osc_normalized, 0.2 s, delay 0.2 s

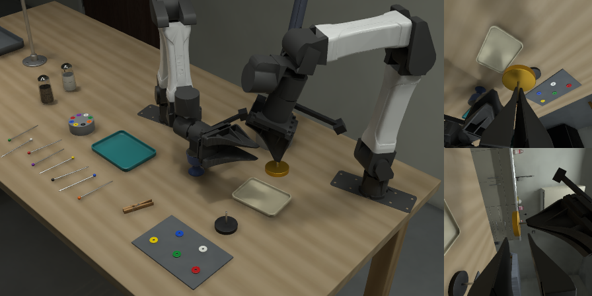R 241 62 938, 24 97 1, -11 2 99, 29. L 264 135 967, 14 -26 -96, 96 29 6, 4. Camera 1159 529 1687, -70 -42 -59, -52 85 1

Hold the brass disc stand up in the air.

[0.000, 0.000, 0.000, 0.000, 0.000, 0.000, 0.23, 0.000, -0.006, 0.002, 0.000, 0.000, -0.004, 1.00]
